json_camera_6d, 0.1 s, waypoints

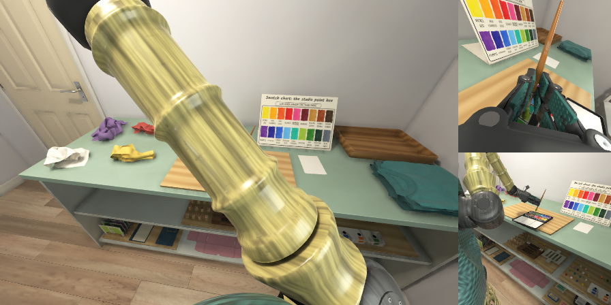R 60 -18 784, 90 10 43, 30 57 -77, 9. Base. Head -40 36. Camera 572, 0 -81 -59
{"arm": {"position": [0.060, -0.018, 0.784], "rotation": [0.323, -0.817, -0.478, 0.301, 0.567, -0.767], "gripper": 0.009}, "base": [0.000, 0.000, 0.000], "head": [-0.697, 0.628]}

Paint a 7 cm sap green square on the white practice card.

{"arm": {"position": [0.171, -0.022, 0.770], "rotation": [0.238, -0.788, -0.568, 0.049, 0.594, -0.803], "gripper": 0.000}, "base": [0.000, 0.000, 0.000], "head": [-0.692, 0.628]}
